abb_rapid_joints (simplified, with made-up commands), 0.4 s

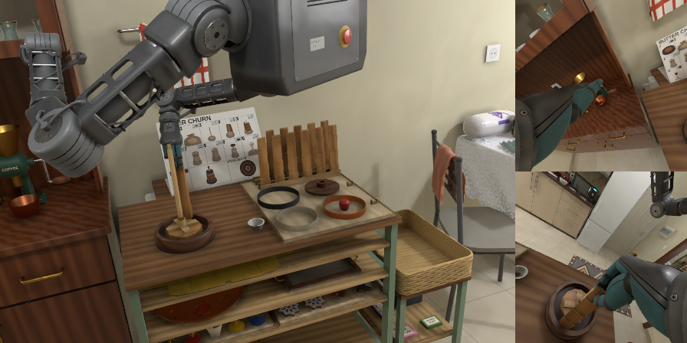R joints 47 1 -50 48 77 -94 -105, 484 24 233, -8 8 -99, -74 67 12, 3, tips 16 38 124, 23 57 125, 6 55 126, -10 42 56. L joints 22 52 -11 113 51 -80 16, 543 339 458, 0 -1 -100, -98 17 0, 28, tips 55 -104 74, 26 -143 97, 4 -150 106, -17 -142 101. Torso joints 637. Base. Camera -644 834 749, 64 -67 -38, -74 -66 -8
T_ROB_R: MoveAbsJ [46.5,0.9,-49.6,47.8,76.6,-94.1,-105.1], v10, fine, tool0;
T_ROB_R: g_MoveTo 2.6;
T_ROB_R: Set_thumb [15.5,38.4,124.5];
T_ROB_R: Set_index [23.4,57.0,125.3];
T_ROB_R: Set_middle [6.0,55.2,125.8];
T_ROB_R: Set_ring [-10.1,42.4,56.0];
T_ROB_L: MoveAbsJ [22.1,51.8,-10.9,113.3,50.8,-80.4,16.2], v10, fine, tool0;
T_ROB_L: g_MoveTo 27.5;
T_ROB_L: Set_thumb [55.4,-104.1,74.4];
T_ROB_L: Set_index [26.3,-143.3,97.2];
T_ROB_L: Set_middle [4.3,-149.9,106.5];
T_ROB_L: Set_ring [-17.5,-141.8,101.4];
Set_torso [636.9];
Set_base [0.0,0.0,0.0];

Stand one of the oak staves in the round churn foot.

T_ROB_R: MoveAbsJ [46.4,0.1,-50.1,46.1,75.8,-93.1,-106.6], v30, fine, tool0;
T_ROB_R: g_MoveTo 0.0;
T_ROB_R: Set_thumb [15.6,56.5,117.5];
T_ROB_R: Set_index [21.5,47.1,121.4];
T_ROB_R: Set_middle [5.4,45.5,121.5];
T_ROB_R: Set_ring [-10.1,43.1,56.1];
T_ROB_L: Set_thumb [55.3,-104.4,74.5];
T_ROB_L: Set_index [26.3,-143.4,97.1];
T_ROB_L: Set_middle [4.3,-153.1,102.2];
T_ROB_L: Set_ring [-17.8,-144.9,97.4];
Set_base [-0.1,-0.2,0.0];
